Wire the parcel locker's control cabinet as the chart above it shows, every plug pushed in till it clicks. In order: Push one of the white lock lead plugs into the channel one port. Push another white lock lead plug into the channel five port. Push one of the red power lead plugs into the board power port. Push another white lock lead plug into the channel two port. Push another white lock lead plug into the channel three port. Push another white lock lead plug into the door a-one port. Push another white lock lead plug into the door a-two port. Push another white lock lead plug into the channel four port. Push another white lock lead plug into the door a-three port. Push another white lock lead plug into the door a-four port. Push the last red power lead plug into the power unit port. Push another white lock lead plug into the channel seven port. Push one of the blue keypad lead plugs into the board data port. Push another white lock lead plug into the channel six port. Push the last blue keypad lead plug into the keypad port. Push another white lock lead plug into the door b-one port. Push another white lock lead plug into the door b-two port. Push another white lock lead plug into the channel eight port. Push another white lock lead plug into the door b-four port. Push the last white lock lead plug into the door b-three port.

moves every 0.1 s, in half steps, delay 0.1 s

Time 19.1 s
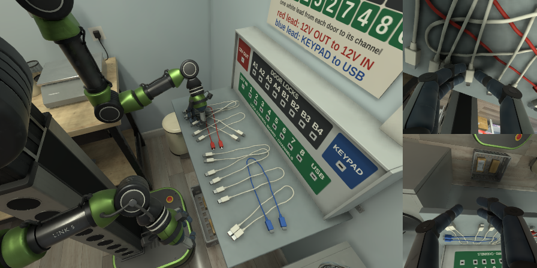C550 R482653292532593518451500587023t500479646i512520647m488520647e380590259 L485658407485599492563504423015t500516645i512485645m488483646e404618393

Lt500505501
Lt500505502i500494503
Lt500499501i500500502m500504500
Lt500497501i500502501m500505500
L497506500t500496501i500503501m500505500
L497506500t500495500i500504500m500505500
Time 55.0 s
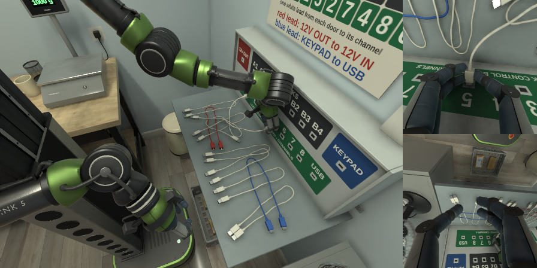C550 R483621292532593518451500587023t500479646i512520647m488520647e380558259 L558639379523597496475510596010t500513644i512486646m488486646e468561381

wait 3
L503496503
L506498503t500477488i500520491m500519491
L511496506t500473485i500524489m500523489
L518498508t500473484i500524488
L522496509m500524488
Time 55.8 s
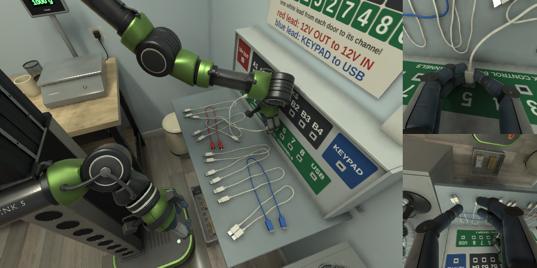C550 R483621292532593518451500587023t500479646i512520647m488520647e380558259 L559640379523597496475510596009t500513644i512486646m488486646e469560381

L527496511
L525496509
hold
L506496503
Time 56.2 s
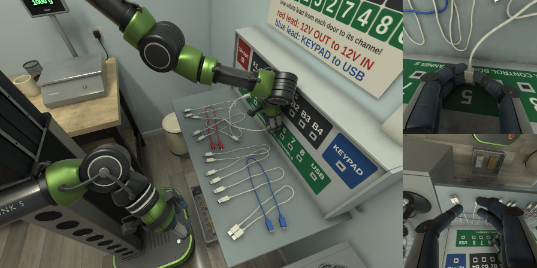C550 R482621292532593518451500587023t500479646i512520647m488520647e380558259 L560640379523597496475509596009t500512643i512486646m488486646e472557381

L497496500
L494496500
hold
hold
